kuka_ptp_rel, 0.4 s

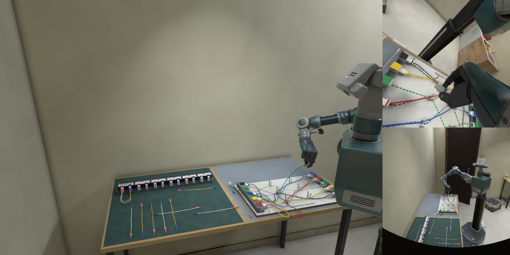R joints 51 106 -67 112 130 -89 -129, 253 -389 164, 8 10 -99, -61 79 3, 2, tips 16 35 124, 17 59 125, 7 45 63, -11 43 56, -22 42 51. Torso joints 697. Base. Camera 97 925 745, 55 -78 -29, -82 -57 -2

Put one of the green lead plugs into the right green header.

PTP_REL {A1 -5.66, A2 -2.81, A3 -7.54, A4 -4.65, A5 -7.68, A6 3.25, A7 -9.51}
GRIP(0.0)
